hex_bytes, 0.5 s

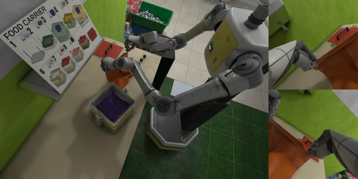R 63 844 919, -24 97 10, -89 -26 37, 0, tips 17 39 136, 26 52 135, 7 55 137, -11 51 132. L -74 861 722, -18 97 13, 80 22 -55, 0, tips 16 -38 135, 24 -53 135, 6 -54 136, -11 -51 131. Base. Camera 1817, 11 83 54, 99 -14 0

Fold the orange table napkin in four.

7BD8F292E8A480F809FFF80280C8038008008007F47F47FD80080080080B70491C7B27F67EFFFF800801800800800800800800800800800800800800800
